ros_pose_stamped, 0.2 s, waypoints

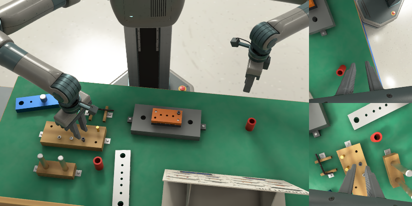R 597 -245 949, 0 1 -100, 82 -57 0, 26. L 435 366 987, 0 0 -100, -95 31 0, 28. Base. Camera 1268 0 2117, -56 1 -83, 2 100 0
right_pose: {position: {x: 0.5971, y: -0.2451, z: 0.9494}, orientation: {x: -0.886, y: -0.464, z: -0.002, w: 0.003}}
right_gripper: {position: 0.0257}
left_pose: {position: {x: 0.4353, y: 0.3663, z: 0.9875}, orientation: {x: -0.589, y: 0.808, z: 0.001, w: 0.002}}
left_gripper: {position: 0.0275}
base: {forward: 0.0000, left: 0.0000, turn_left: 0.000}

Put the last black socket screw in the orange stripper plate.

right_pose: {position: {x: 0.5971, y: -0.2445, z: 0.9336}, orientation: {x: -0.892, y: -0.453, z: 0.001, w: -0.001}}
left_pose: {position: {x: 0.4354, y: 0.3662, z: 0.9875}, orientation: {x: -0.589, y: 0.808, z: 0.001, w: 0.002}}
base: {forward: -0.0001, left: -0.0002, turn_left: 0.000}
